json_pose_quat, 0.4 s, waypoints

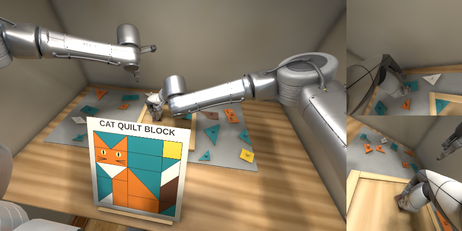R 595 175 50, 0 1 -100, 53 85 0, 3, tips 16 36 134, 18 63 136, 7 49 68, -11 46 60. L 730 293 174, 0 1 -100, -83 -55 -1, 11, tips 15 -32 135, 17 -70 136, 7 -47 80, -11 -44 71. Base. Camera 137 14 543, 69 11 -71, 16 -99 0
{"right": {"position": [0.595, 0.175, 0.050], "rotation": [0.003, -0.276, -0.961, -0.003], "gripper": 0.003, "thumb": [0.016, 0.036, 0.134], "index": [0.018, 0.063, 0.136], "middle": [0.007, 0.049, 0.068], "ring": [-0.011, 0.046, 0.060]}, "left": {"position": [0.730, 0.293, 0.174], "rotation": [0.004, -0.880, 0.474, 0.001], "gripper": 0.011, "thumb": [0.015, -0.032, 0.135], "index": [0.017, -0.070, 0.136], "middle": [0.007, -0.047, 0.080], "ring": [-0.011, -0.044, 0.071]}, "base": [0.000, 0.000, 0.000]}

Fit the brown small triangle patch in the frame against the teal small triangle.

{"right": {"position": [0.595, 0.175, 0.054], "gripper": 0.009, "thumb": [0.016, 0.032, 0.134], "index": [0.017, 0.068, 0.136], "middle": [0.007, 0.048, 0.069], "ring": [-0.011, 0.045, 0.062]}, "left": {"position": [0.704, 0.269, 0.154], "rotation": [0.002, -0.757, 0.653, 0.002], "thumb": [0.015, -0.032, 0.134], "index": [0.017, -0.071, 0.136]}}
